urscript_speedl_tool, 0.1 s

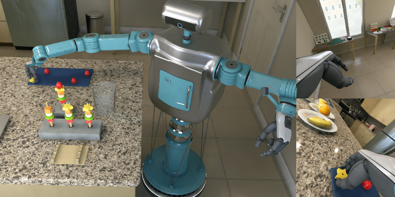R -642 964 1385, -7 99 -8, -71 1 71, 42, tips 15 17 125, 21 75 125, 4 75 125. L 399 700 636, -49 87 -6, -13 0 99, 14, tips 15 -27 124, 15 -67 125, 7 -44 74. Base. Camera 991, 2 62 79, 100 -4 0

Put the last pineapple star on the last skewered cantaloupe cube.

speedl(in_tool([0.000, 0.000, 0.000, 0.00, 0.00, 0.00]), a=5) # right
rq_move(163) # right
set_thumb([0.002, 0.018, 0.000]) # right
set_index([0.000, -0.017, 0.000]) # right
set_middle([0.000, -0.017, 0.000]) # right
speedl(in_tool([0.000, 0.000, 0.000, 0.00, 0.00, 0.00]), a=5) # left
rq_move(217) # left
set_thumb([0.000, 0.000, 0.000]) # left
set_index([0.000, 0.000, 0.000]) # left
set_middle([0.000, 0.000, 0.000]) # left
set_base([0.000, 0.000, 0.00])
